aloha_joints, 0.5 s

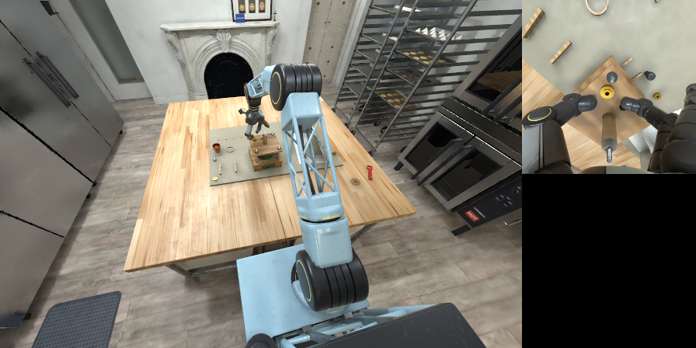R joints 2 50 7 70 -6 60 50, 891 29 1100, 0 1 -100, 72 -69 0, 36, tips 0 -31 158, 30 124 157, 0 29 160, -30 118 163. Torso joints 646. Base. Camera 15 186 1792, 62 -14 -77, -22 -98 0
[0.040, 0.877, 0.130, 1.227, -0.108, 1.040, 0.865, 0.24, 0.000, -0.031, 0.158, 0.030, 0.124, 0.157, 0.000, 0.029, 0.160, -0.030, 0.118, 0.163, 0.646, 0.000, 0.000, 0.000]

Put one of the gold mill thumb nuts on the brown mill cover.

[0.038, 0.905, 0.124, 1.247, -0.109, 0.992, 0.866, 0.24, 0.000, -0.031, 0.158, 0.030, 0.124, 0.157, 0.000, 0.029, 0.160, -0.030, 0.122, 0.159, 0.646, 0.000, 0.000, 0.000]
